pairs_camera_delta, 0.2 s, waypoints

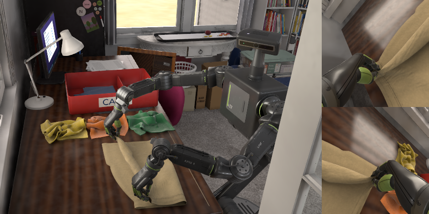R -218 143 1657, 24 84 48, -95 30 -5, 0, tips 16 47 121, 24 58 126, 3 55 125, -12 48 122, -28 51 110. L -55 339 1317, 23 84 49, 96 -29 3, 0, tips 13 -49 121, 27 -53 125, 4 -58 127, -12 -49 122, -28 -51 109. Base. Camera 956, 5 -89 -45

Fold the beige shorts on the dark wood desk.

R: position x=-17 y=+22 z=+7 rotation rx=+0.5 ry=+0.6 rz=-1.2 thumb thumb_x=+3 thumb_y=+25 thumb_z=-14 index index_x=-4 index_y=-22 index_z=-10 middle middle_x=+1 middle_y=-9 middle_z=-5 ring ring_x=+0 ring_y=+1 ring_z=+0 little little_x=+0 little_y=+0 little_z=+0 | L: position x=-10 y=+12 z=+3 rotation rx=-0.1 ry=+0.5 rz=-1.0 thumb thumb_x=+6 thumb_y=-24 thumb_z=-14 index index_x=-7 index_y=+17 index_z=-8 middle middle_x=+1 middle_y=+14 middle_z=-7 ring ring_x=+0 ring_y=-1 ring_z=+0 little little_x=+0 little_y=+0 little_z=+0 | base forward=+0 left=+0 turn_left=+0.0
